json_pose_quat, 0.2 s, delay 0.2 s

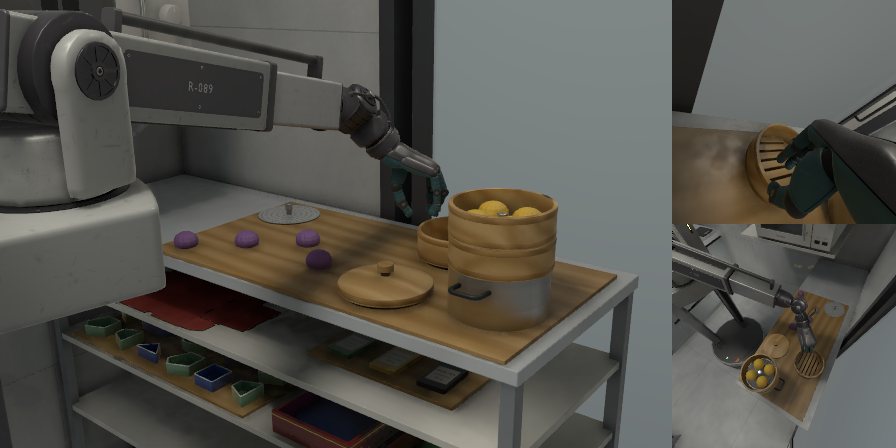R 763 190 100, 6 -3 -100, 86 -50 7, 27, tips 15 27 122, 21 68 123, 4 68 123, -12 69 120, -27 71 108. Base. Camera -195 -826 523, 57 76 -31, 79 -61 -2
{"arm": {"position": [0.763, 0.190, 0.100], "rotation": [0.031, 0.867, 0.497, 0.019], "gripper": 0.027, "thumb": [0.015, 0.027, 0.122], "index": [0.021, 0.068, 0.123], "middle": [0.004, 0.068, 0.123], "ring": [-0.012, 0.069, 0.120], "little": [-0.027, 0.071, 0.108]}, "base": [0.000, 0.000, 0.000]}

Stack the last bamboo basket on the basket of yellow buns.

{"arm": {"position": [0.761, 0.189, 0.080], "thumb": [0.015, 0.026, 0.122], "index": [0.021, 0.069, 0.123], "middle": [0.004, 0.067, 0.123]}}
